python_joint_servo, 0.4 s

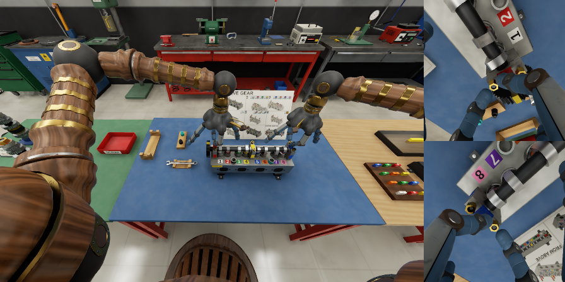R joints 58 101 -93 113 99 -83 44, 628 -285 179, 0 0 -100, 98 17 0, 15, tips 0 -17 178, 120 0 176, -1 17 178, -116 0 177. L joints 34 105 -95 117 101 -84 104, 567 77 180, -1 9 -100, -92 -39 -2, 16, tips 0 17 178, 115 0 177, -1 -18 178, -126 0 173. Torso joints 267. Base. Head 10 48. Camera 115 12 689, 65 12 -75, 18 -98 0
right.servo_j([1.013, 1.769, -1.625, 1.968, 1.735, -1.443, 0.764])
right.gripper.move(0.015)
right.move_thumb(0.000, -0.017, 0.178)
right.move_index(0.120, 0.000, 0.176)
right.move_middle(-0.001, 0.017, 0.178)
right.move_ring(-0.116, 0.000, 0.177)
left.servo_j([0.593, 1.835, -1.662, 2.043, 1.762, -1.461, 1.821])
left.gripper.move(0.016)
left.move_thumb(0.000, 0.017, 0.178)
left.move_index(0.115, 0.000, 0.177)
left.move_middle(-0.001, -0.018, 0.178)
left.move_ring(-0.126, 0.000, 0.173)
torso.move(0.267)
base.move(0.000, 0.000, 0.000)
head.move(0.176, 0.841)

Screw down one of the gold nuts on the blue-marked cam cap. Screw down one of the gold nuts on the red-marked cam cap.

right.servo_j([1.012, 1.762, -1.622, 1.967, 1.731, -1.449, 0.692])
right.gripper.move(0.018)
right.move_thumb(0.000, -0.019, 0.179)
right.move_index(0.144, 0.000, 0.160)
right.move_middle(0.000, 0.018, 0.178)
right.move_ring(-0.142, 0.000, 0.161)
left.servo_j([0.588, 1.878, -1.700, 2.041, 1.790, -1.409, 2.527])
left.gripper.move(0.019)
left.move_thumb(0.000, 0.019, 0.178)
left.move_index(0.138, 0.000, 0.163)
left.move_middle(0.000, -0.019, 0.178)
left.move_ring(-0.140, 0.000, 0.162)
